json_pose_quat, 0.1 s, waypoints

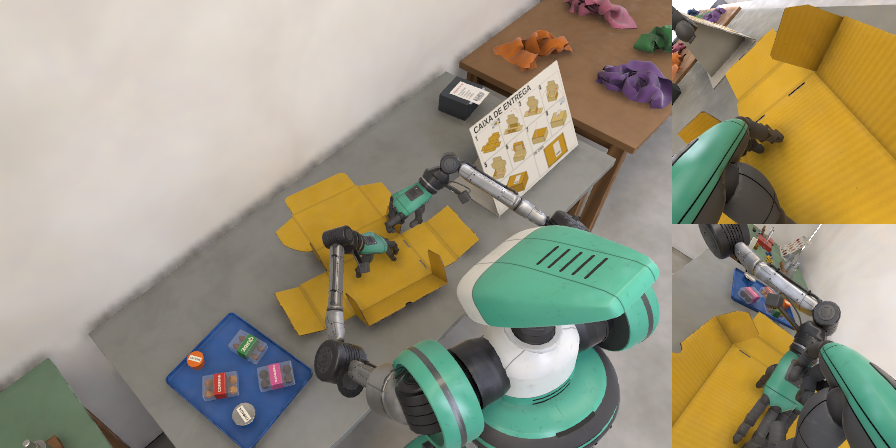R 532 -23 153, -1 25 -97, -2 97 25, 29, tips 15 16 107, 16 78 108, 7 44 75, -10 40 66, -22 39 59. L 552 48 13, 2 0 -100, -4 100 0, 96, tips 16 10 122, 21 -105 124, 5 -121 122, -13 -107 122, -28 -104 102. Base. Camera -263 486 1378, 58 -23 -78, -46 -89 -7
{"right": {"position": [0.532, -0.023, 0.153], "rotation": [0.002, 0.010, -0.992, -0.125], "gripper": 0.029, "thumb": [0.015, 0.016, 0.107], "index": [0.016, 0.078, 0.108], "middle": [0.007, 0.044, 0.075], "ring": [-0.010, 0.040, 0.066], "little": [-0.022, 0.039, 0.059]}, "left": {"position": [0.552, 0.048, 0.013], "rotation": [0.010, -0.018, 1.000, 0.002], "gripper": 0.096, "thumb": [0.016, 0.010, 0.122], "index": [0.021, -0.105, 0.124], "middle": [0.005, -0.121, 0.122], "ring": [-0.013, -0.107, 0.122], "little": [-0.028, -0.104, 0.102]}, "base": [0.000, 0.000, 0.000]}

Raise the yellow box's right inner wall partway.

{"right": {"position": [0.533, -0.036, 0.169], "rotation": [0.002, 0.006, -0.999, -0.045], "index": [0.016, 0.077, 0.108], "little": [-0.021, 0.039, 0.058]}, "left": {"position": [0.550, 0.050, -0.001], "rotation": [0.006, -0.015, 1.000, 0.002], "gripper": 0.094, "thumb": [0.014, 0.007, 0.123], "index": [0.021, -0.106, 0.125], "middle": [0.005, -0.108, 0.126], "ring": [-0.013, -0.107, 0.121], "little": [-0.028, -0.105, 0.102]}}
